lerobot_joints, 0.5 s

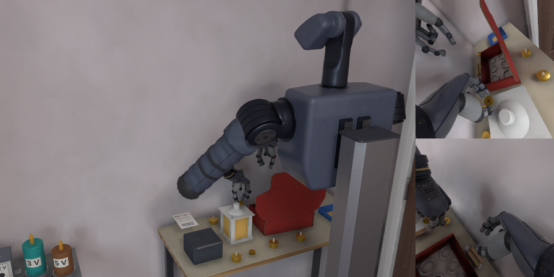R joints 72 38 -96 101 42 -52 56, 555 -85 1040, 0 0 -100, 91 42 0, 29, tips 15 25 125, 24 69 126, 6 69 125, -10 40 66, -21 39 60. L joints 33 28 -54 85 63 -56 -37, 496 63 925, 0 2 -100, -29 96 2, 24, tips 15 -27 124, 24 -66 125, 5 -67 125, -10 -42 59, -22 -40 54. Torso joints 900. Camera -878 738 1721, 88 -34 -33, -36 -93 0
{"right_j1.pos": 71.8, "right_j2.pos": 37.6, "right_j3.pos": -95.7, "right_j4.pos": 101.3, "right_j5.pos": 41.6, "right_j6.pos": -51.5, "right_j7.pos": 55.7, "right_grip.pos": 31, "right_thumb_x.pos": 15.0, "right_thumb_y.pos": 24.5, "right_thumb_z.pos": 124.9, "right_index_x.pos": 24.2, "right_index_y.pos": 68.9, "right_index_z.pos": 125.7, "right_middle_x.pos": 6.1, "right_middle_y.pos": 69.1, "right_middle_z.pos": 125.4, "right_ring_x.pos": -9.8, "right_ring_y.pos": 40.0, "right_ring_z.pos": 66.0, "right_little_x.pos": -21.5, "right_little_y.pos": 38.9, "right_little_z.pos": 59.6, "left_j1.pos": 33.2, "left_j2.pos": 27.7, "left_j3.pos": -54.4, "left_j4.pos": 85.0, "left_j5.pos": 63.3, "left_j6.pos": -56.1, "left_j7.pos": -37.4, "left_grip.pos": 25, "left_thumb_x.pos": 15.0, "left_thumb_y.pos": -27.5, "left_thumb_z.pos": 123.9, "left_index_x.pos": 23.8, "left_index_y.pos": -66.2, "left_index_z.pos": 124.6, "left_middle_x.pos": 5.4, "left_middle_y.pos": -67.3, "left_middle_z.pos": 125.4, "left_ring_x.pos": -10.1, "left_ring_y.pos": -42.2, "left_ring_z.pos": 58.6, "left_little_x.pos": -22.1, "left_little_y.pos": -40.3, "left_little_z.pos": 53.5, "t1.pos": 899.7}

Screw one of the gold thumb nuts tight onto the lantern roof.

{"right_j1.pos": 71.9, "right_j2.pos": 37.6, "right_j3.pos": -95.7, "right_j4.pos": 101.3, "right_j5.pos": 41.6, "right_j6.pos": -51.5, "right_j7.pos": 55.6, "right_grip.pos": 31, "right_thumb_x.pos": 15.1, "right_thumb_y.pos": 24.5, "right_thumb_z.pos": 124.9, "right_index_x.pos": 24.2, "right_index_y.pos": 68.9, "right_index_z.pos": 125.7, "right_middle_x.pos": 6.0, "right_middle_y.pos": 69.2, "right_middle_z.pos": 125.3, "right_ring_x.pos": -9.9, "right_ring_y.pos": 40.2, "right_ring_z.pos": 65.7, "right_little_x.pos": -21.3, "right_little_y.pos": 38.9, "right_little_z.pos": 59.7, "left_j1.pos": 14.2, "left_j2.pos": 16.3, "left_j3.pos": -41.5, "left_j4.pos": 97.1, "left_j5.pos": 3.7, "left_j6.pos": -64.2, "left_j7.pos": 30.7, "left_grip.pos": 28, "left_thumb_x.pos": 15.0, "left_thumb_y.pos": -25.5, "left_thumb_z.pos": 124.9, "left_index_x.pos": 23.8, "left_index_y.pos": -67.1, "left_index_z.pos": 125.6, "left_middle_x.pos": 6.4, "left_middle_y.pos": -67.7, "left_middle_z.pos": 125.3, "left_ring_x.pos": -10.0, "left_ring_y.pos": -40.9, "left_ring_z.pos": 64.5, "left_little_x.pos": -21.8, "left_little_y.pos": -40.0, "left_little_z.pos": 57.8, "t1.pos": 899.0}
